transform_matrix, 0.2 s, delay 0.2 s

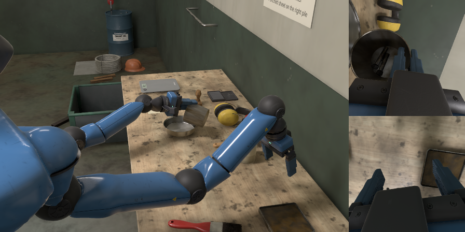R 687 -525 147, 27 -14 -95, -45 -89 0, 94. L 893 -68 145, 82 -54 -20, 12 -17 98, 12. Camera -264 -784 812, 72 51 -47, 57 -82 0
right matrix: 0.848 -0.453 0.275 0.687 -0.431 -0.891 -0.139 -0.525 0.308 0.000 -0.951 0.147; gripper: 0.094
left matrix: 0.556 0.125 0.822 0.893 0.828 -0.165 -0.535 -0.068 0.069 0.978 -0.195 0.145; gripper: 0.012

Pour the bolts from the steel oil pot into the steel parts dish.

right matrix: 0.848 -0.453 0.275 0.687 -0.431 -0.891 -0.140 -0.525 0.308 0.000 -0.951 0.147
left matrix: 0.519 0.197 0.832 0.895 0.839 0.072 -0.540 -0.048 -0.166 0.978 -0.128 0.134; gripper: 0.001
